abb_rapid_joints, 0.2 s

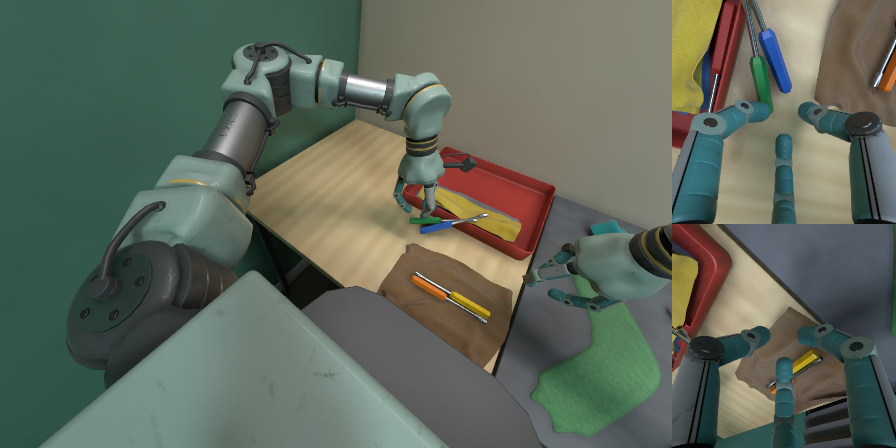R joints 98 42 -89 118 -118 96 38, 466 -130 99, 16 19 -97, -97 -15 -19, 31, tips 0 -24 147, 20 11 147, -20 12 147. L joints 104 38 -104 99 -95 82 -97, 510 135 79, 0 -27 -96, -65 -73 21, 32, tips 0 24 146, 20 -12 147, -21 -12 146. Torso joints 250. Base. Camera 85 49 481, 49 41 -77, 64 -77 0
T_ROB_R: MoveAbsJ [97.5,41.6,-89.1,117.8,-117.7,95.7,38.1], vmax, fine, tool0;
T_ROB_R: g_MoveTo 30.7;
T_ROB_R: Set_thumb [0.0,-23.5,146.8];
T_ROB_R: Set_index [20.1,11.5,146.6];
T_ROB_R: Set_middle [-20.1,11.9,146.8];
T_ROB_L: MoveAbsJ [103.7,38.5,-104.4,99.5,-95.5,81.9,-96.8], vmax, fine, tool0;
T_ROB_L: g_MoveTo 31.9;
T_ROB_L: Set_thumb [0.0,24.1,146.5];
T_ROB_L: Set_index [20.5,-12.1,146.6];
T_ROB_L: Set_middle [-20.7,-12.1,146.2];
Set_torso [250.3];
Set_base [0.0,0.0,0.0];

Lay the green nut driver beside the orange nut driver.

T_ROB_R: g_MoveTo 31.0;
T_ROB_R: Set_thumb [0.0,-23.6,146.8];
T_ROB_R: Set_index [20.7,11.4,146.3];
T_ROB_R: Set_middle [-20.6,11.4,147.0];
T_ROB_L: MoveAbsJ [102.9,37.3,-104.7,93.0,-92.3,84.0,-114.8], vmax, fine, tool0;
T_ROB_L: g_MoveTo 31.8;
T_ROB_L: Set_thumb [0.0,24.5,146.5];
T_ROB_L: Set_index [20.6,-12.1,146.5];
T_ROB_L: Set_middle [-20.9,-12.0,146.2];
